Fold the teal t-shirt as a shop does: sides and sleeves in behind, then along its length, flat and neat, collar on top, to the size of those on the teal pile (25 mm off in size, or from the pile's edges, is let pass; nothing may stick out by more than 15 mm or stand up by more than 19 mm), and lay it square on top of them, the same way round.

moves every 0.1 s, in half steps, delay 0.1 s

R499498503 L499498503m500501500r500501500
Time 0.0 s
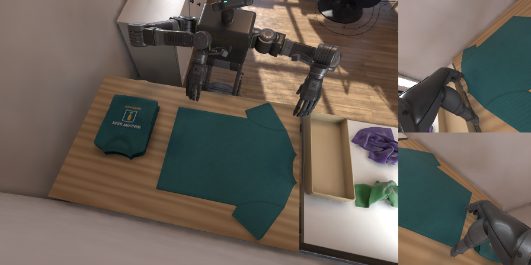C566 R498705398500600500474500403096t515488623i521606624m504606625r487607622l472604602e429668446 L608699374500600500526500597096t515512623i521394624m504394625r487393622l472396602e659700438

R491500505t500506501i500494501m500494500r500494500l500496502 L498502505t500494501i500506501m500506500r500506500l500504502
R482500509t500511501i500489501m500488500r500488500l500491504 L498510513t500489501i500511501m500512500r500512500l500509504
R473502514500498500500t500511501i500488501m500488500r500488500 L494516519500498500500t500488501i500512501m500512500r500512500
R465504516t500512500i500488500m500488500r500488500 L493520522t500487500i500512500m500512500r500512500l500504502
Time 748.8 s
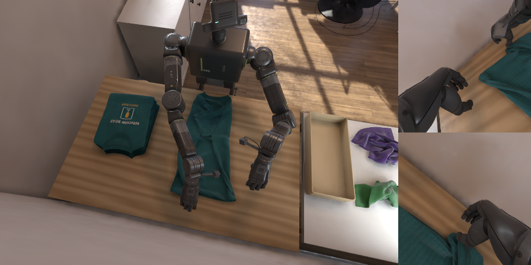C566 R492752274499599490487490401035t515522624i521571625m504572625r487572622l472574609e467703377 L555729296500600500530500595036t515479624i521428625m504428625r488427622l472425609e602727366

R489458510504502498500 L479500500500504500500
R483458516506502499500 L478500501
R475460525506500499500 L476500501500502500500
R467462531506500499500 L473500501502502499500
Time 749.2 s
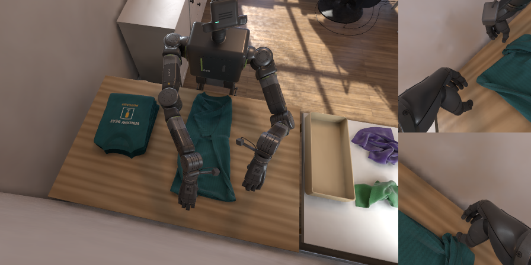C566 R490744275499600493486493401035t515522624i521571625m504572625r487572622l472574609e464698377 L551729295500600500533500594036t515479624i521428625m504428625r488427622l472425609e600727365

R457464539506502499500 L473500501
R453464543506502499500 L474500502
R446468551506500499500 L475500504500502500500
R441472556508500498500 L474498502
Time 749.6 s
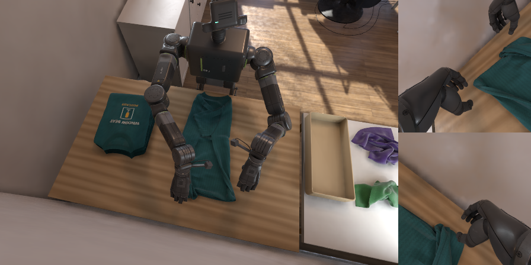C566 R482736283500600497486497401035t515522624i521571625m504572625r487572622l472574609e448695379 L545730295501600501534499594036t515479624i521428625m504428625r488427622l472425609e596727364

R434474560508502498500 L474498502502502499500
R433478562506502499500 L475498504
R430482564506500499500 L478498505
R430486564506500499500 L480498504
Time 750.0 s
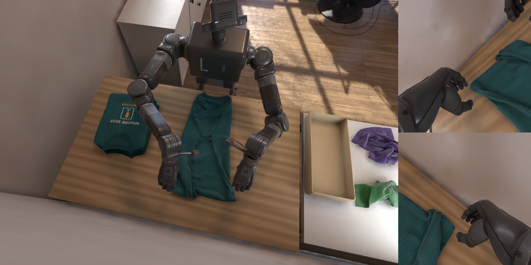C566 R469731295500600501485501401034t515522624i521571625m504572625r487572622l472574609e429693385 L540730295501600502535498593036t515479624i521428625m504428625r488427622l472425609e593726363

R434492560506500499500 L480498506502502499500
R440494557506502499500 L482498505
R446496551 L485498506
R454496545504500500500 L488498504
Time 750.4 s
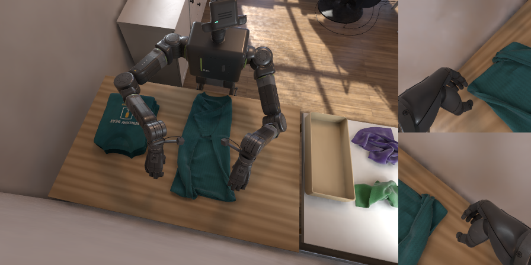C566 R455729308501600505484505401034t515522624i521571625m504572625r487572622l472574609e414693395 L536730296502600503536496593036t515479624i521428625m504428625r488427622l472425609e590726362

R473496526 L493498504
R491496509
hold
hold
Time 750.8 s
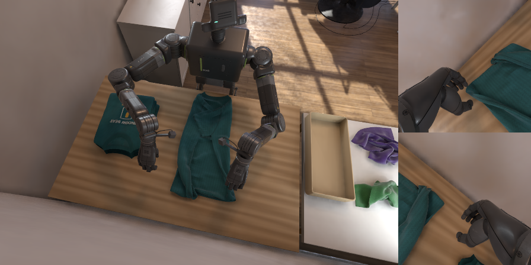C566 R448729314501600507484507402034t515522624i521571625m504572625r487572622l472574609e408693400 L534730296502600503536497593036t515479624i521428625m504428625r488427622l472425609e588726362

hold
R501498502
R503498501 L504498503
L504498503
R503498501
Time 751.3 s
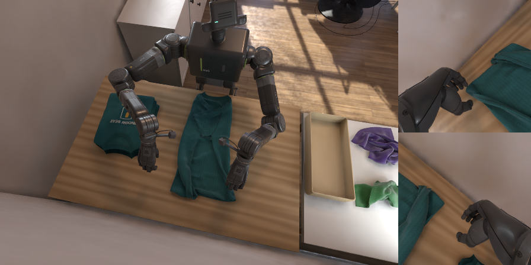C566 R448729314501600507484507402034t515522624i521571625m504572625r487572622l472574609e408693400 L534730296502600503536497593036t515479624i521428625m504428625r488427622l472425609e589726362

hold
hold
R499498503 L485500497500502500500
R497498504 L466502491498504501500
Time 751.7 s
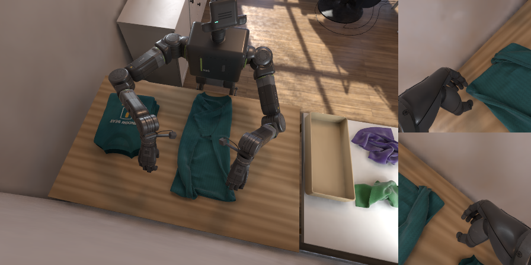C566 R448729314501600507484507402034t515522624i521571625m504572625r487572622l472574609e408693400 L534730296502600503536497593036t515479624i521428625m504428625r488427622l472425609e589726362

R495498503 L452506487498504501500
R495498503 L445508486498504501500
R495498503 L440512484498506501500
R495498503 L436516482498506501500
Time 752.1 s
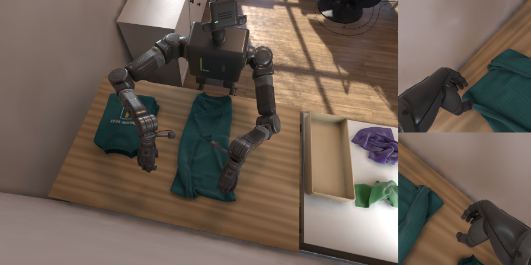C566 R447729314501600507484507402034t515522624i521571625m504572625r487572622l472574609e408693400 L523732293501600502540497592036t515479624i521428625m504428625r488427622l472425609e582725360

R495498503 L434520483496506502500
R493498504 L431524485496506502500
R493496504 L432526486496506502500
R495496503 L433526488496506502500
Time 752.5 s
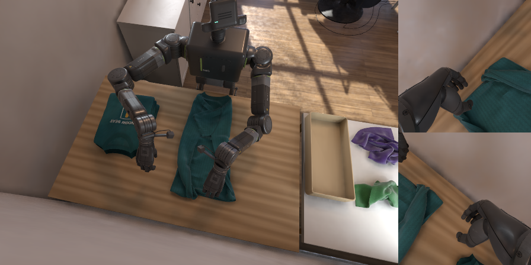C566 R446729314501600507484507402034t515522624i521571625m504572625r487572622l472574609e407693401 L508738289500600501544499590036t515479624i521428625m504428625r488427622l472425609e571723360

R495496503 L436528491496506502500
R495498503 L440530493496504502500
R496498505 L448534496496504502500
R497498504 L455532497496504502500
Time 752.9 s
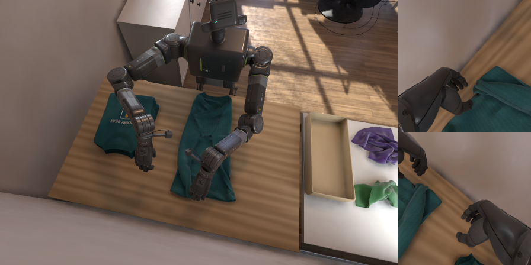C566 R444729314501600507484507402034t515522624i521571625m504572625r487572622l472574609e406693401 L494744286500600499547501588036t515479624i521428625m504428625r488427622l472425609e560722360

R497498504 L462528497496502502500
L470522500496502502500
R501496502 L485512501
L496504502
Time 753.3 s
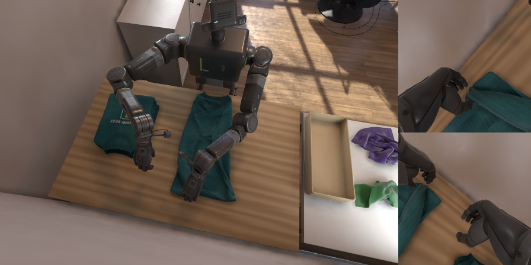C566 R443729315501600507484507402034t515522624i521571625m504572625r487572622l472574609e406693402 L486751286499600497549503587036t515479624i521428625m504428625r488427622l472425609e554723362

hold
hold
L501502502500496500500
L501508502500494500500
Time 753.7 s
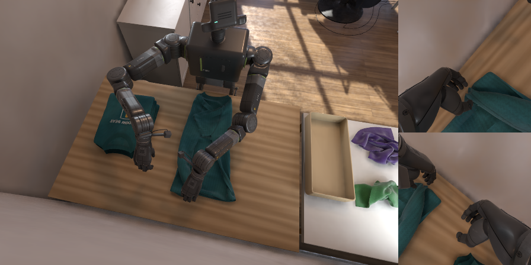C566 R443729315501600507484507402034t515522624i521571625m504572625r487572622l472574609e406693402 L486751286499600497548503588036t515479624i521428625m504428625r488427622l472425609e553723362

L499514503500492500500e500500500
L499516503498490501500e502498499
L499516503498488501500e500498500
L497516504500488500500e496498500
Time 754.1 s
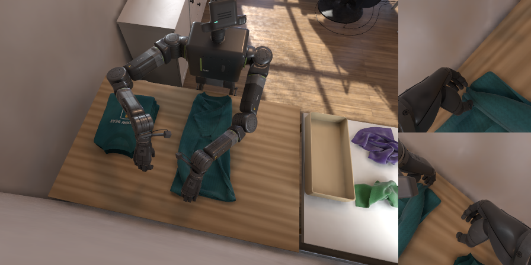C566 R443729315501600507484507402034t515522624i521571625m504572625r487572622l472574609e406693402 L485755286499600496543504590036t515479624i521428625m504428625r488427622l472425609e553723362

L499516503500490500500e496498500
L499510503500492500500e497498499
Le497496499
L504500503
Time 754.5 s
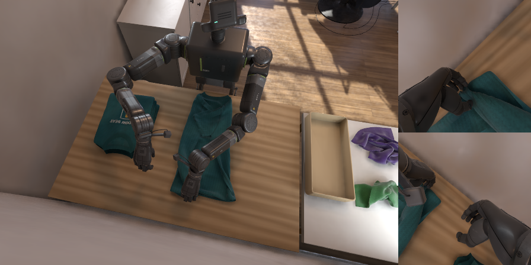C566 R443729315501600507484507402034t515522624i521571625m504572625r487572622l472574609e406693402 L485758286499600497536503593036t515479624i521428625m504428625r488427622l472425609e553723362

hold
hold
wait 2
Lt500498500i500502500m500502500r500503500l500504500
L502498504t500496500i500504500m500504500r500505500l500506500
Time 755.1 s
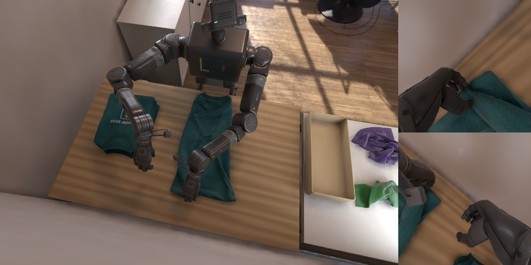C566 R443729315501600507484507402034t515522624i521571625m504572625r487572622l472574609e406693402 L485758286499600497537503593035t515479624i521429625m504428625r488427622l472426609e553723362

L503498505i500504500m500504500r500505500l500506500
L505498504t500496500i500505500m500504500r500505500l500505500
L505498504t500497500i500505500m500504500r500505500l500505500
Lt500497500i500505500m500504500r500505500l500505500
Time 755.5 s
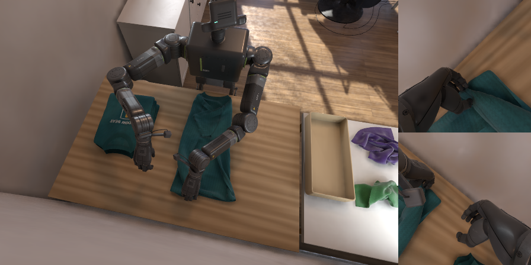C566 R443729315501600507484507402034t515522624i521571625m504572625r487572622l472574609e406693402 L485758286499600497537503593026t515475624i521434625m504433625r488433622l472433609e553723362

Lt500497500i500505500m500504500r500505500l500505500
L503496505t500496500i500505500m500504500r500505500l500504500
Li500505500m500504500r500505500l500504500
L505498504t500496500i500505500m500504500r500505500l500504500
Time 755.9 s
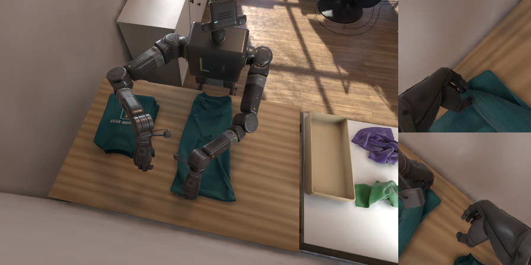C566 R443729315501600507484507402034t515522624i521571625m504572625r487572622l472574609e406693402 L485758287499600497537503593016t515470624i521441625m504439625r488440622l472439609e554724362

L505498504t500496500i500505500m500504500r500505500l501504500
Lt500496500i500505500m500505500r500506500l501504500
L502496504t500496500i500506500m500505500r500506500l500504500
L503496505t499496500i500506499m500505500r500506500l500504500
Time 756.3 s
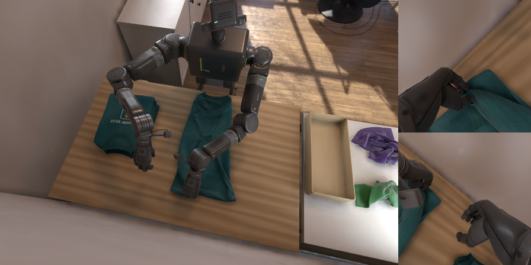C566 R443729315501600507484507402034t515522624i521571625m504572625r487572622l472574609e406693402 L485758287499600497536503593008t516467624i521445626m504443625r487446622l473443609e555724362

Lt499495500i500507499m500505500r500506500l500504500
Lt500495500m500505500l500504500
Lt500494500m500505500l500504500
Lt500493500m500506500l500503500
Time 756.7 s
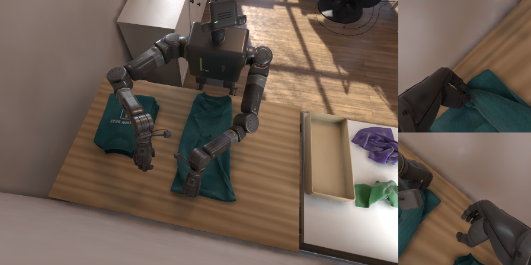C566 R443729315501600507484507402034t515522624i521571625m504572625r487572622l472574609e406693402 L486758288499600497537503593001t515464625i521449626m504448626r487453622l472448609e555725362

Lt501489497i499506498m500504498
Lt502474490i498515494m500508495
Lt504462481i497522490m501512493
Lt505460479i497523488m501513493
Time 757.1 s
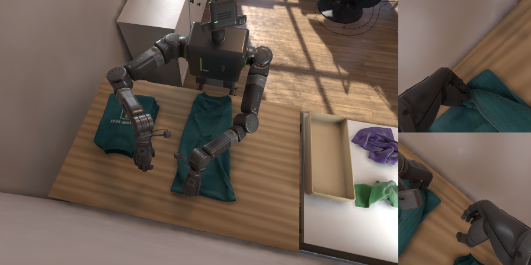C566 R443729315501600507484507402034t515522624i521571625m504572625r487572622l472574609e406693402 L485758288499600497537503593000t515462625i522450626m504449626r487453622l472451609e555725362

hold
hold
hold
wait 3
L504492498
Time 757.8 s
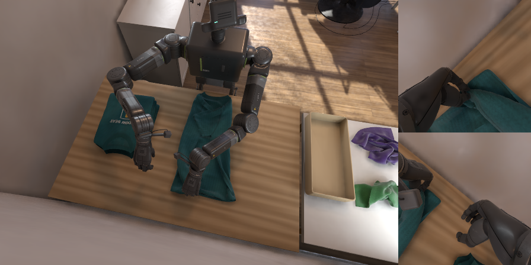C566 R443729315501600507484507402034t515522624i521571625m504572625r487572622l472574609e406693402 L485758288499600497537503593000t515461625i522449626m509448627r487453622l472451609e555725362

L504486495
L506480494
L506478494
L508478494
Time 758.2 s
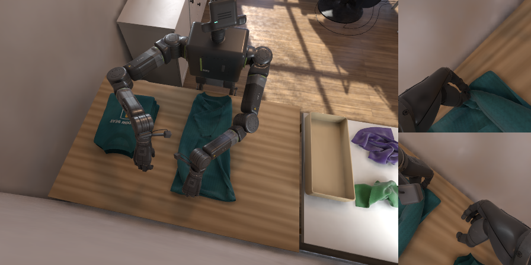C566 R443729315501600507484507402034t515522624i521571625m504572625r487572622l472574609e406693402 L486755286499600497537503593000t515461625i522449626m509448627r487453622l472451609e555723362

L508478494
L508480494
L506484494
L504490498
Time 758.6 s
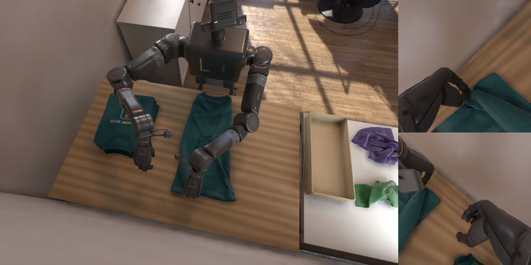C566 R443729315501600507484507402034t515522624i521571625m504572625r487572622l472574609e406693402 L487751285499600497537503593000t515461625i522449626m509448627r487453622l472451609e554721361

hold
hold
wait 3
R500498504 L510492497
R498498505500498500500 L517486493
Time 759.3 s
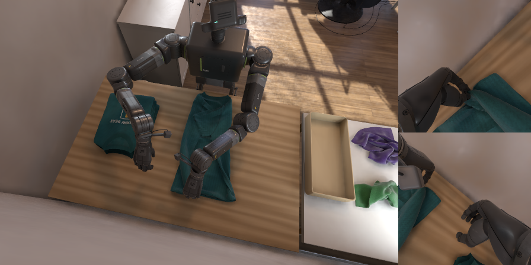C566 R443729315501600507484507402034t515522624i521571625m504572625r487572622l472574609e406693402 L487751284499600497537503593000t515461625i522449626m509448627r487453622l472451609e554720361

R497498506 L522484491
R495496507500496500500 L524486490
R495496507 L527488488
R493498508500496500500 L531490486
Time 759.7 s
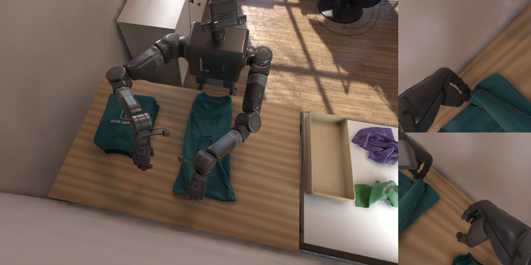C566 R442729316501600507486507401034t515522624i521571625m504572625r487572622l472574609e404694404 L492748281499600497537503593000t515461625i522449626m509448627r487453622l472451609e557718360

R495498507500496500500 L532494488
R495498507500496500500 L533498489
R495496507498496501500 L531504490
R495496507 L529506491
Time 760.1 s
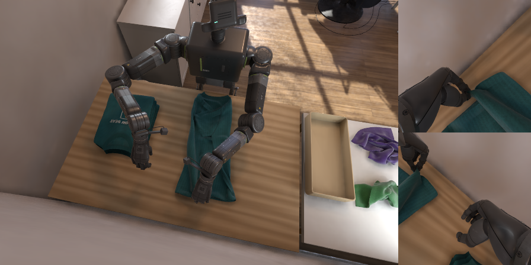C566 R440729317501600507489507401034t515522624i521571625m504572625r487572622l472574609e402694405 L499748278499600497537503593000t515461625i522449626m509448627r487453622l472451609e561719359

R495496507500498500500 L524508494
R497498506 L520506496
R500498504500498500500 L513504500
hold
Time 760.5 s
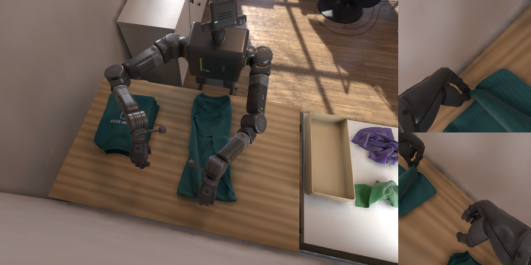C566 R439729318501600507490507401034t515522624i521571625m504572625r487572622l472574609e402694406 L502750277499600497537503593000t515461625i522449626m509448627r487453622l472451609e563720359

L503498501
hold
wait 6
R500494509500498500500 L496494509
R497490520 L485490515
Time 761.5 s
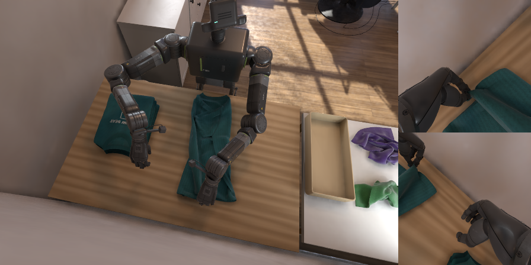C566 R439729318501600507491507401034t515522624i521571625m504572625r487572622l472574609e401694407 L503750277499600497537503593000t515461625i522449626m509448627r487453622l472451609e563720359

R495486530500496500500 L479488520500502500500
R495486534500494500500 L474488523500504500500
R494486535500494500500 L472488524
R495484537500494500500 L467490524500504500500
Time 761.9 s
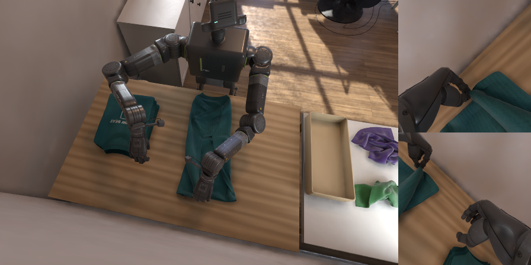C566 R438727324501600507495507400034t515522624i521571625m504572625r487572622l472574609e398694411 L497748281499600496538504592000t515461625i522449626m509448627r487453622l472451609e562720359

R494484540500494500500 L465490523500504500500
R493482542500494500500 L464490521500504500500
R493482542500494500500 L464490521501506502500
R496484539501492502500 L464492521501506502500
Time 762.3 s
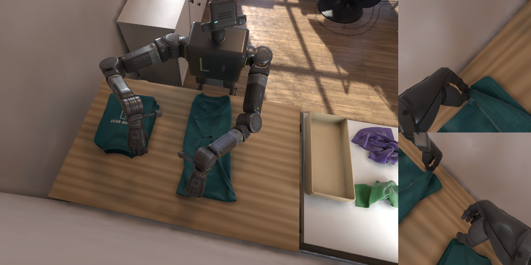C566 R436724333501600506499506400034t515522624i521571625m504572625r487572622l472574609e394693417 L489746286499600497541503591000t515461625i522449626m509448627r487453622l472451609e557720360

R496486536501494502500 L466494518500506500500e480488501
R494486532502496499500 L471494513500506500500
R497486529502496499500 L474494511
R499488523500496500500 L479498511498504501500e487490500
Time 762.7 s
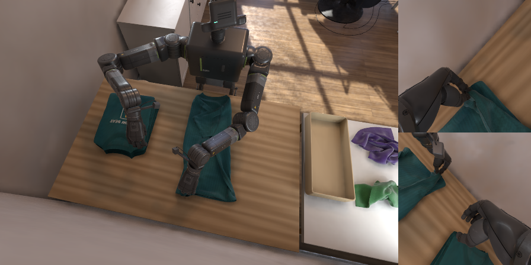C566 R434721340500600507503507400034t515522624i521571625m504572625r487572622l472574609e391693423 L482745289499600497545503589000t515461625i522449626m509448627r487453622l472451609e553718360

R500494513 L489498508498502501500
R501496506500498500500
R503498501
hold
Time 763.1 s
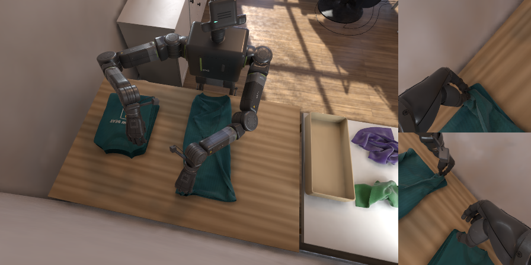C566 R434720342500600507505507400034t515522624i521571625m504572625r487572622l472574609e390693426 L479745290499600497546504589000t515461625i522449626m509448627r487453622l472451609e552717361

hold
hold
R499494512 L490486503499502503500e495484498
R494492523500498500500 L480474504497506504500e491472496
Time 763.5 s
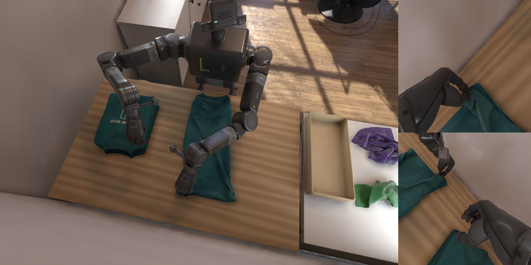C566 R433720342500600507505507400034t515522624i521571625m504572625r487572622l472574609e390693426 L479745290498600497546504589000t515461625i522449626m509448627r487453622l472451609e552717361

R490488532 L472466506496506505500e488466495
R490488537500496500500 L465468507497508506500e485468497
R489486540500494500500 L459470508495508507500e482470500
R488486542 L455476510493510508500e479472502
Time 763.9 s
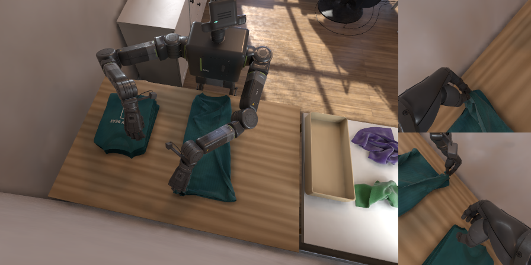C566 R431718350500600507508507401034t515522624i521571625m504572625r487572622l472574609e387693433 L470738291494600494551509586000t515461625i522449626m509448627r487453622l472451609e549709360

R486484546500496500500 L452484512494510510500e477476503
R487484548500494500500 L450494513496510509500e472482508
R487486548501494502500 L449504511496510509500e467488511
R486486546501496502500 L450508513496508509500e467490511
